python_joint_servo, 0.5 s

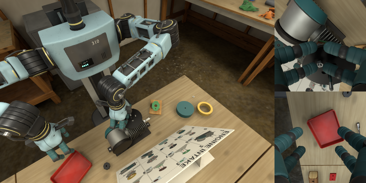R joints 127 66 -117 118 106 -89 49, 411 -264 216, 0 1 -100, 100 0 0, 54, tips 18 -35 131, 19 35 131, -19 34 131, -19 -35 131. L joints 104 11 -99 91 104 -84 30, 431 -28 179, 0 0 -100, -67 74 0, 7, tips 19 12 109, 19 -12 109, -19 -12 109, -19 12 109. Torso joints 654. Base. Camera 706 -87 723, -54 28 -79, 54 84 -7
right.servo_j([2.215, 1.145, -2.045, 2.063, 1.849, -1.554, 0.852])
right.gripper.move(0.054)
right.move_thumb(0.018, -0.035, 0.131)
right.move_index(0.019, 0.035, 0.131)
right.move_middle(-0.019, 0.034, 0.131)
right.move_ring(-0.019, -0.035, 0.131)
left.servo_j([1.821, 0.198, -1.727, 1.585, 1.814, -1.464, 0.517])
left.gripper.move(0.007)
left.move_thumb(0.019, 0.012, 0.109)
left.move_index(0.019, -0.012, 0.109)
left.move_middle(-0.019, -0.012, 0.109)
left.move_ring(-0.019, 0.012, 0.109)
torso.move(0.654)
base.move(0.000, 0.000, 0.000)

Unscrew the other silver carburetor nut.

right.move_middle(-0.019, 0.035, 0.131)
left.servo_j([1.808, 0.215, -1.712, 1.606, 1.800, -1.477, 0.272])
left.move_thumb(0.019, 0.011, 0.109)
left.move_index(0.019, -0.011, 0.109)
left.move_middle(-0.019, -0.011, 0.109)
